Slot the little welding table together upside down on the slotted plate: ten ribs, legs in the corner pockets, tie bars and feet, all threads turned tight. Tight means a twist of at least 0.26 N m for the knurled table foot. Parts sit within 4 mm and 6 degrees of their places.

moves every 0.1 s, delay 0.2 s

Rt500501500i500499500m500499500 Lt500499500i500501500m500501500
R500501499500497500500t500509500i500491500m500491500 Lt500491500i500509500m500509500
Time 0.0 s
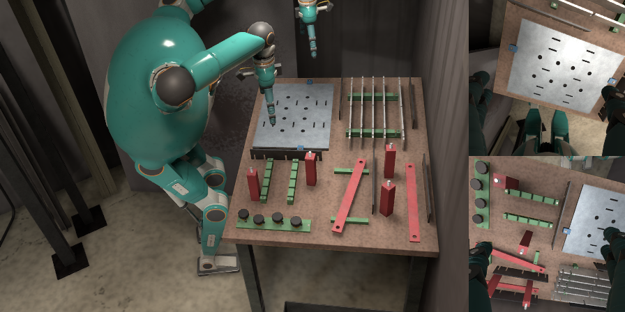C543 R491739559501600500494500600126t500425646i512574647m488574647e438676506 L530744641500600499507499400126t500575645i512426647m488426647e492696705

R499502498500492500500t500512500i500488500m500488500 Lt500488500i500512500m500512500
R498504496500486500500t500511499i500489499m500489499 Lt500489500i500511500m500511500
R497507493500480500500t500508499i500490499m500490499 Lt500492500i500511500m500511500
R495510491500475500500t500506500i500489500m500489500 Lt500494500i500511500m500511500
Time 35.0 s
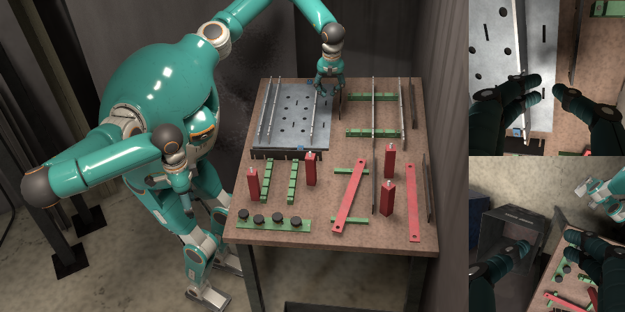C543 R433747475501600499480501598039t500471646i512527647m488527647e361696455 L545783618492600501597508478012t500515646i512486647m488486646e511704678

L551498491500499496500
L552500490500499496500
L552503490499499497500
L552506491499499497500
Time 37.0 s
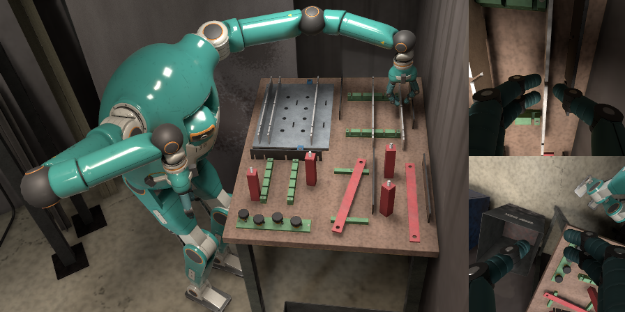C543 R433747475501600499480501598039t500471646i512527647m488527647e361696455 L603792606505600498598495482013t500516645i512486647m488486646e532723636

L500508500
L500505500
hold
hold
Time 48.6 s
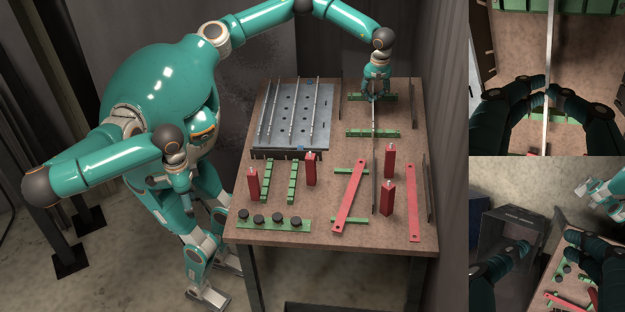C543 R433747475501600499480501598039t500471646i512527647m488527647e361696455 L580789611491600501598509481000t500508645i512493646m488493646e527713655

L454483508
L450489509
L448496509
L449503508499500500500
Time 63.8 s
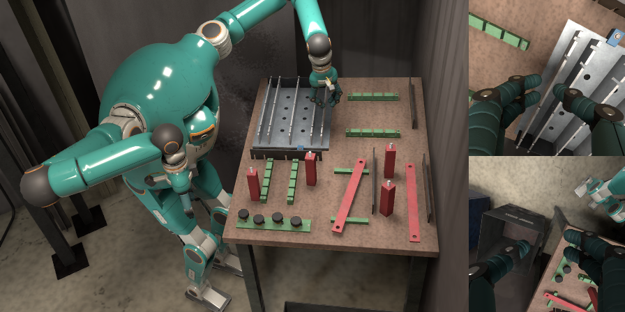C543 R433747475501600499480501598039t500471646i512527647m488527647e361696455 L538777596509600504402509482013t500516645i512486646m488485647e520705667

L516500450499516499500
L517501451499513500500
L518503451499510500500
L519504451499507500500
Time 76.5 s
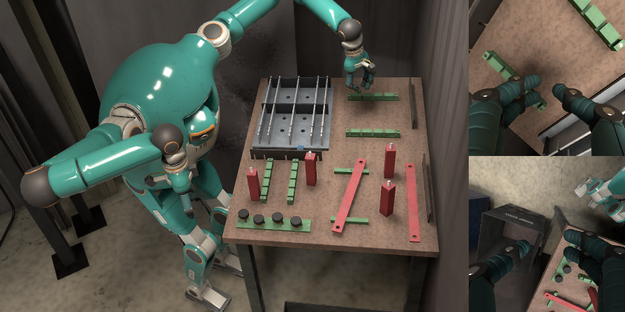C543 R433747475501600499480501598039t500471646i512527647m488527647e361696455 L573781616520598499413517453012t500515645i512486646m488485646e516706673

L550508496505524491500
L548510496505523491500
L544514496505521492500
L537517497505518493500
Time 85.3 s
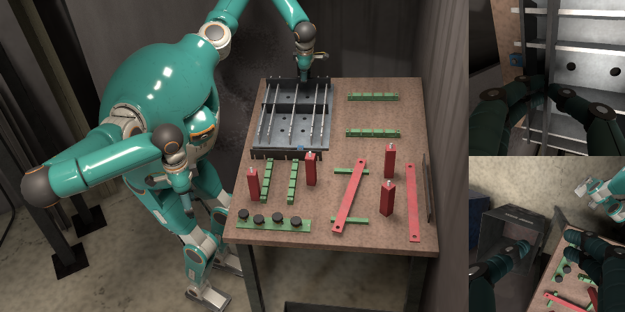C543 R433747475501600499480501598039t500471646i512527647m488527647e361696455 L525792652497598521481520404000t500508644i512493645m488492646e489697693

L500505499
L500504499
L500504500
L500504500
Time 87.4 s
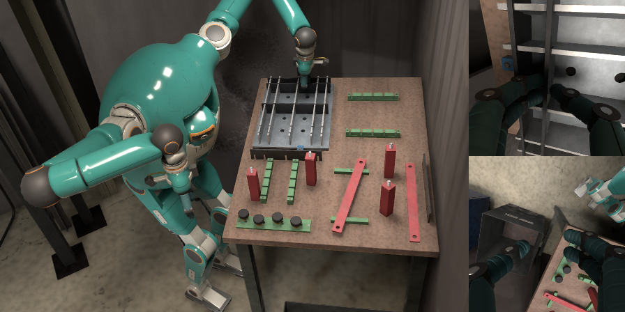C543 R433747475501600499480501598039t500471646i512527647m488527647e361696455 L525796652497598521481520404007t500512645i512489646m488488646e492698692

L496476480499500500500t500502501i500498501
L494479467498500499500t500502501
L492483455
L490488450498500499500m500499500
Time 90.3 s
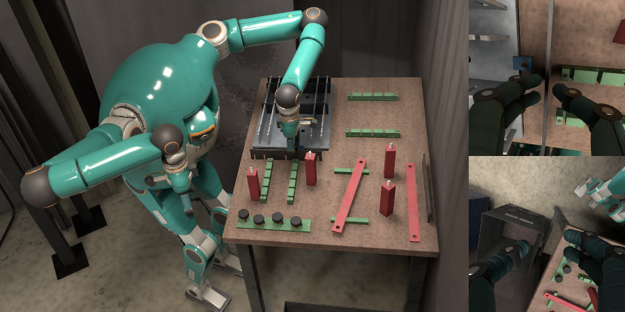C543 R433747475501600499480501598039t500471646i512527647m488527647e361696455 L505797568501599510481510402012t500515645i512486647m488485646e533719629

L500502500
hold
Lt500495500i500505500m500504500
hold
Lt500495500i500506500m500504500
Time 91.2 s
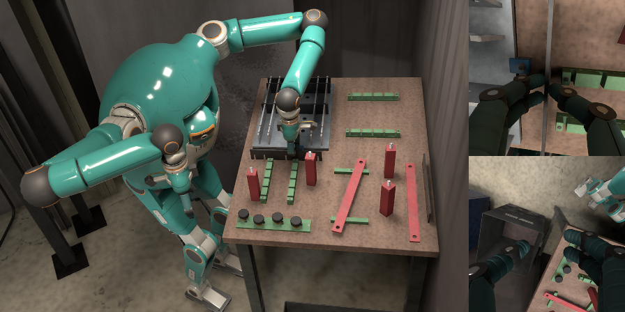C543 R433747475501600499480501598039t500471646i512527647m488527647e361696455 L505799568501599510481510402002t500510646i512491647m488490647e533721628

Lt500478487i500521490m500517491
Lt500468479i500527485m500524486
Lt500468478
L500498500t500469479i500526485
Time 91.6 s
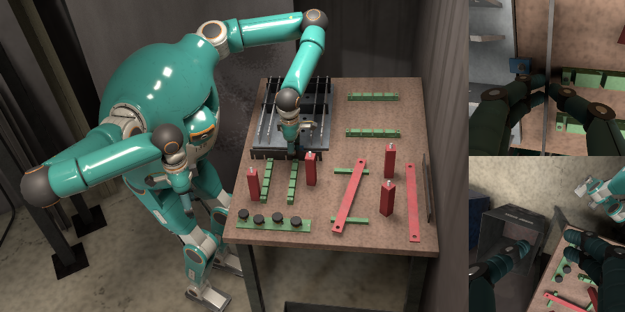C543 R433747475501600499480501598039t500471646i512527647m488527647e361696455 L505799568501599510481510402000t500509645i512492647m488492646e533721628

L500494500
L500489500m500524486
L500483500
L500481500
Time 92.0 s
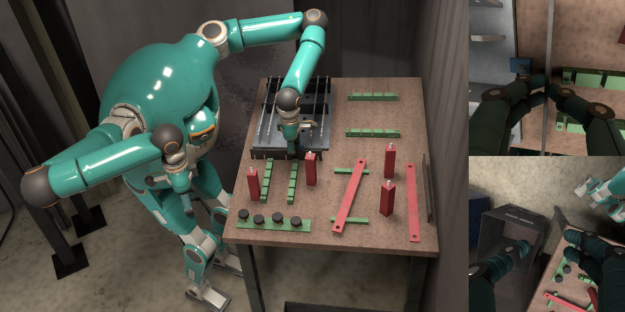C543 R433747475501600499480501598039t500471646i512527647m488527647e361696455 L505799568501599510481510402000t500508645i512493647m488492646e533720628

L500487500
hold
hold
L500490500
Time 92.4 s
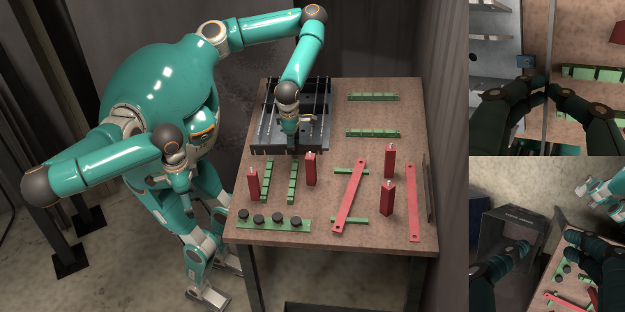C543 R433747475501600499480501598039t500471646i512527647m488527647e361696455 L506793568502599510481510402000t500508645i512493646m488492646e533717629

L501480502
L502472509500499501500
L505470519
L508474531500500502500
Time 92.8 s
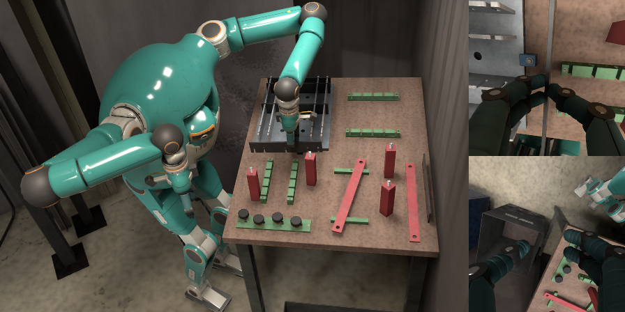C543 R433747475501600499480501598039t500471646i512527647m488527647e361696455 L506789569502599510481510402000t500508645i512493647m488492646e533715630

L510482541501500503500
L510493543501500503500e484491549
L510502538e483493541
L507509527501500502500
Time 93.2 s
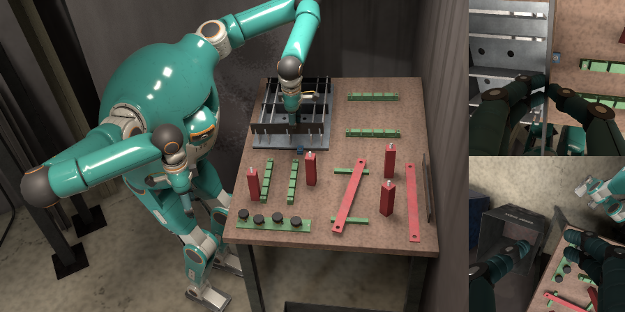C543 R433747475501600499480501598039t500471646i512527647m488527647e361696455 L509778581499599510482510402000t500508645i512493646m488492646e529708646

L504510515
L502507507
hold
hold
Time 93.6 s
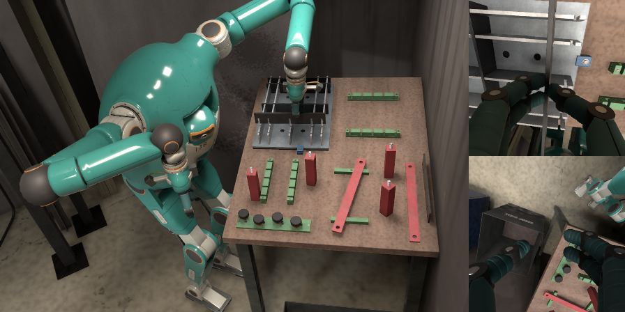C543 R433747475501600499480501598039t500471646i512527647m488527647e361695455 L512781593497599510481510402000t500508645i512493646m488492646e524707659

L499499499500500501500
hold
hold
L500501500
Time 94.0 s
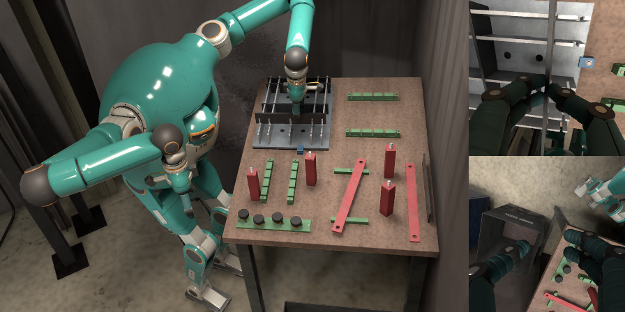C543 R433747475501600499480501598039t500471646i512527647m488527647e361695455 L513782594497599510481510402000t500508645i512493646m488492646e524707660

L500504500500500501500
L500505500
L500505500499500501500
L500504500
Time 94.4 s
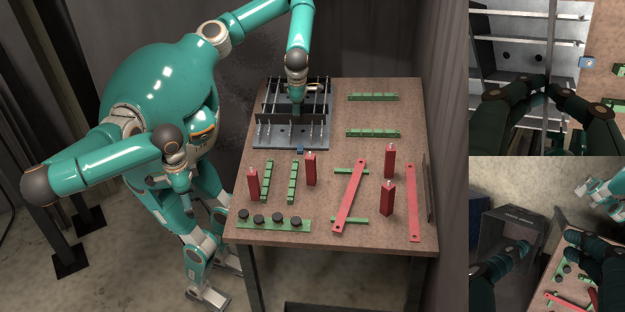C543 R433747475501600499480501598039t500471646i512527647m488527647e361695455 L513783594496599510481510402000t500508645i512493646m488492646e524708660

L500504500
L500504500
L499505500
L499505500
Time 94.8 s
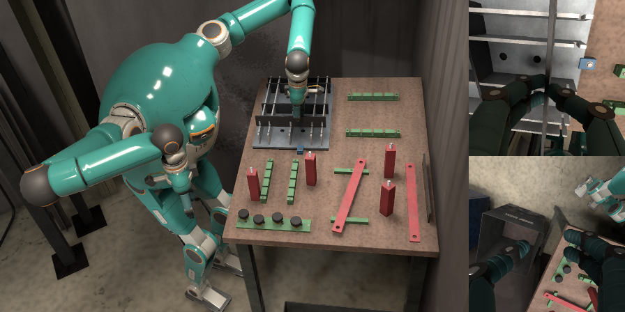C543 R433747475501600499480501598039t500471646i512527647m488527647e361695455 L513785594496599509481509402000t500508645i512493646m488492646e524709660

L500504500
L500504500
L499504500t500470480m500525485
L499504500
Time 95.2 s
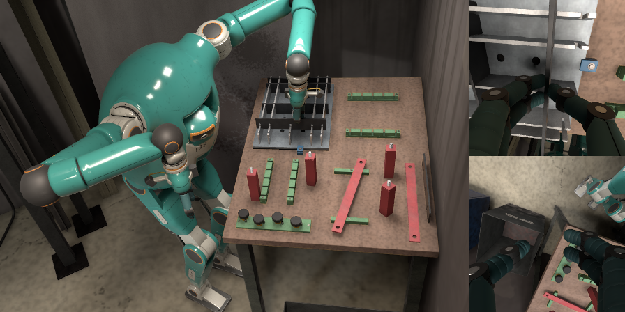C543 R433747475501600499480501598039t500471646i512527647m488527647e361695455 L513788594496599510481509402000t500508645i512493646m488492646e525710660

L499505500
L500505500
L500504500
L499504499
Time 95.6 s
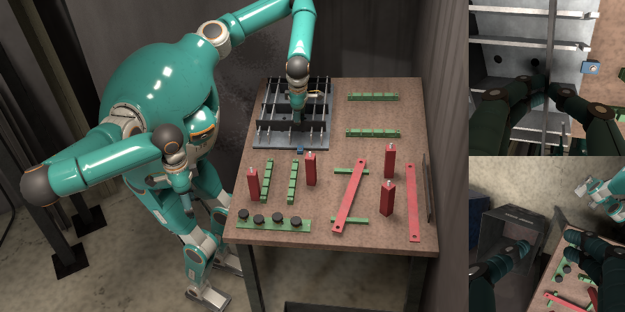C543 R433747475501600499480501598039t500471646i512527647m488527647e361695455 L513791594496599510481509402000t500508645i512493646m488492646e525711659

L499505499
L500505500
L500505500
L500504500
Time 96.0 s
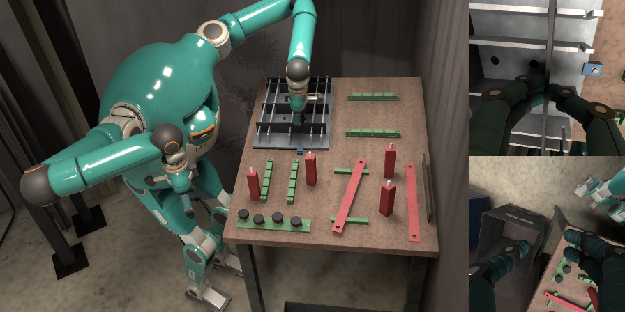C543 R433747475501600499480501598039t500471646i512527647m488527647e361695455 L513793594496599510481509402000t500508645i512493646m488492646e525713659

L500504499
L500504499
L500504500
hold
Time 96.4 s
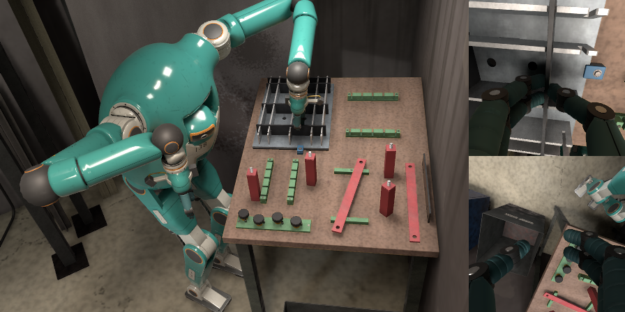C543 R433747475501600499480501598039t500471646i512527647m488527647e361695455 L513796594495599510481509402000t500508645i512493646m488492646e526714658

hold
L499503500t500478488i500518491m500518490
Lt500493497i500506498m500506498
L500502500t500501500i500499500m500499500
L500502500t500502500i500498500m500498500
L500501500t500503500i500497500m500497500
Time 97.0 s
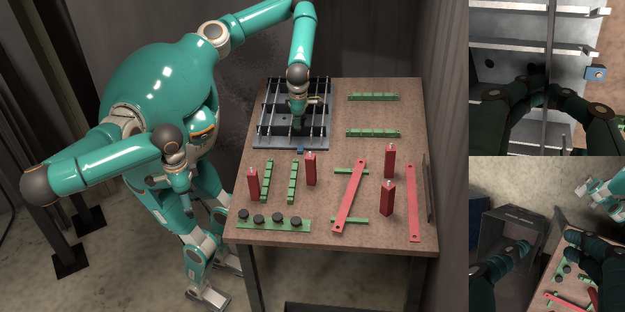C543 R433747475501600499480501598039t500471646i512527647m488527647e361695455 L513796594496599509481509402000t500508645i512492647m488492646e526715658

L500498500t500504500i500496500m500496500
L500492500t500506500i500495500m500496500
L500486500t500504500i500497500
L500482500e498488502
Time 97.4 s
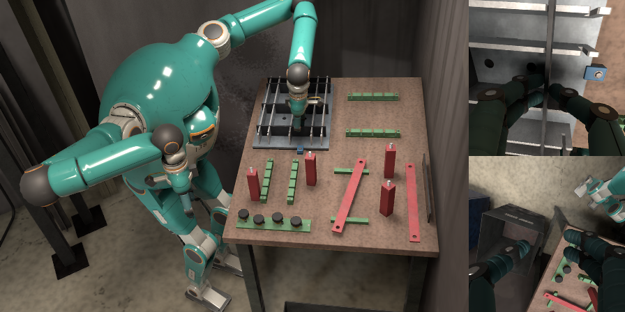C543 R433747475501600499480501598039t500471646i512527647m488527647e361695455 L513796594495599510481509402006t500511645i512489647m488488647e526715658

Re501503499 L500479500e497486502
L500481500
L500484500
L500494501
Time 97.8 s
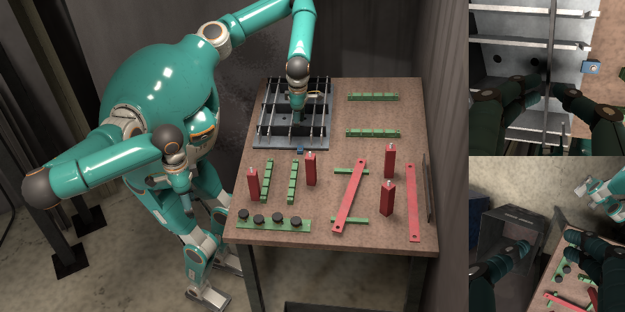C543 R433747475501600500480501598039t500471646i512527647m488527647e361697455 L512790594495599510481509402013t500515645i512486647m488486647e525710659

hold
hold
hold
hold
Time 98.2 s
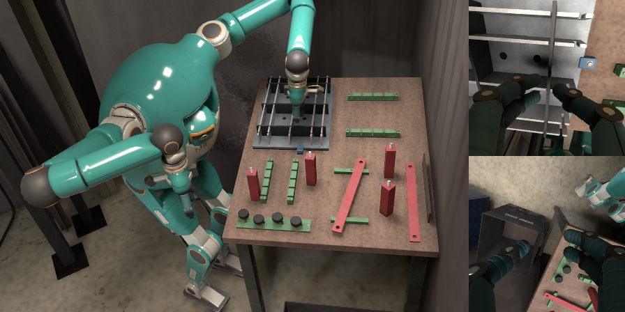C543 R433747475501600499480501598039t500471646i512527647m488527647e361696455 L513785594495599510481509402013t500515645i512486647m488485647e524708660

B500496498
B501491495
B502484490
L499499498 B502478487
B502473484
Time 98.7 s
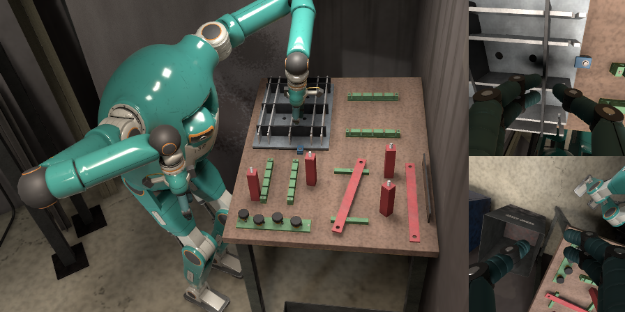C543 R432747474501600499481501598039t500471646i512527647m488527647e359696454 L512785592495599509481508402013t500515645i512486647m488485647e524708658

B503470482
B503467480
B503466479
B502466479
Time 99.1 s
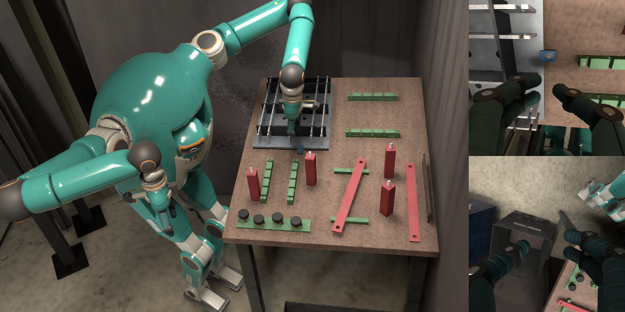C543 R420747460501600499486501599039t500471646i512527647m488527647e348696446 L506785574496599510475508403013t500515645i512486647m488485647e522708642

B502468480
B502470482
B503474484
B502479487
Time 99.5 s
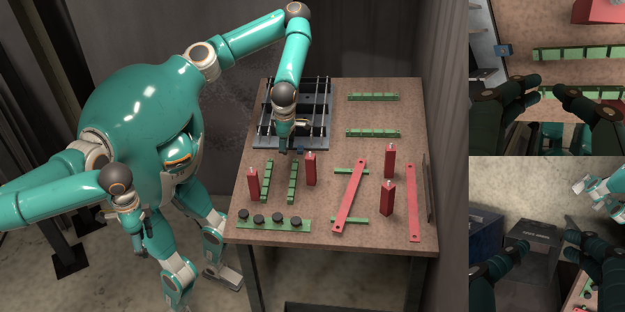C543 R405747447501600499492501600039t500471646i512527647m488527647e333696437 L499785555496599510469509405013t500515645i512486647m488485647e519708621

B501485491
B501492495
hold
hold
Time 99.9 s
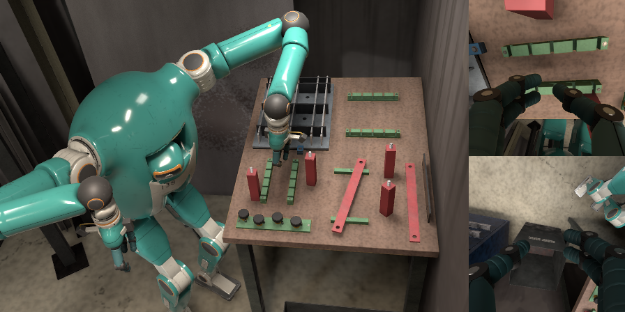C543 R396747439501600499496501600039t500471646i512527647m488527647e323696431 L494785544497599510466509406013t500515645i512486647m488485647e516708608

hold
hold
hold
hold
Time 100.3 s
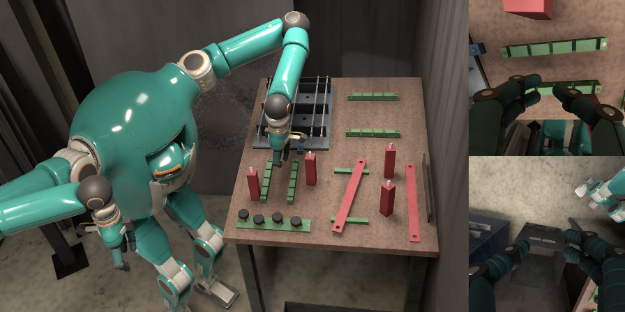C543 R397747439501600499496501600039t500471646i512527647m488527647e322696431 L494785544497599510466509406013t500515645i512486647m488485647e516708607

hold
L500490500
L502478499
L510469497
